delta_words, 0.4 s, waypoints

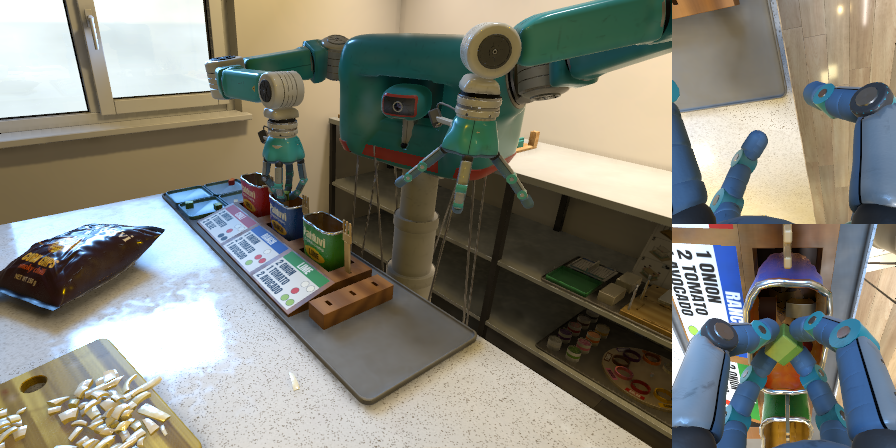R -103 329 851, 0 100 -1, 99 0 -17, 14, tips 0 -14 123, 14 0 123, 0 14 122, -15 0 122. L 195 240 613, -4 100 1, 33 0 94, 40, tips 0 26 123, 95 0 110, 0 -26 123, -96 0 109. Base. Camera 449, 1 42 91, 100 -2 0

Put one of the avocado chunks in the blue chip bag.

R left 1 close 1t500499500i501500500m500501500r499500500 L right 0 open 1t500500500i502500498m500500500r500500501 B500500500
